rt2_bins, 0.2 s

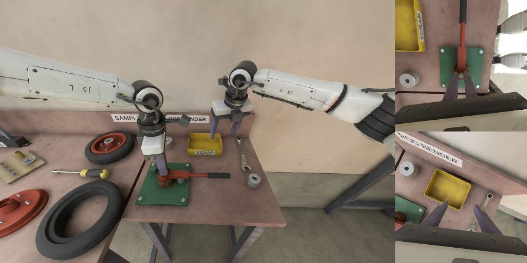R 575 -182 111, 26 3 -97, 11 -99 0, 82. L 453 59 81, 1 0 -100, -100 0 -1, 16. Base. Camera 156 -13 453, 79 -12 -60, -15 -99 0

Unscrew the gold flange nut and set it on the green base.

0 128 128 128 128 128 128 91 127 128 128 128 128 138 201 128 128 128
